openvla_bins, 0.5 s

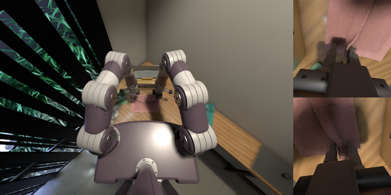R 92 1 927, 0 45 90, 2 -89 45, 28. L -101 -1 928, 0 45 89, -2 89 -45, 28. Base. Head 0 63. Camera 1662, 0 -45 -89

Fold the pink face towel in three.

128 129 102 128 128 128 104 127 129 101 128 128 128 102 128 128 128 128 128
